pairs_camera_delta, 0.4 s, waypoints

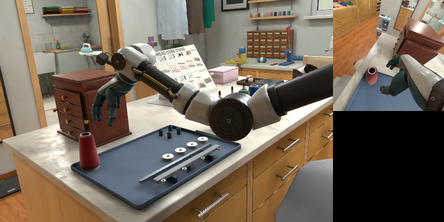R -189 25 892, -20 98 7, -64 -18 75, 60, tips 14 9 124, 24 84 125, 6 84 125, -10 40 66, -21 39 59. Base. Camera 416, -7 -95 -29

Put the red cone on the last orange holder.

position x=-48 y=+18 z=-27 rotation rx=-0.1 ry=-2.4 rz=-0.9 thumb thumb_x=+0 thumb_y=+0 thumb_z=+0 ring ring_x=+0 ring_y=+0 ring_z=+0 little little_x=-1 little_y=+0 little_z=-1 | base forward=+0 left=+0 turn_left=+0.0
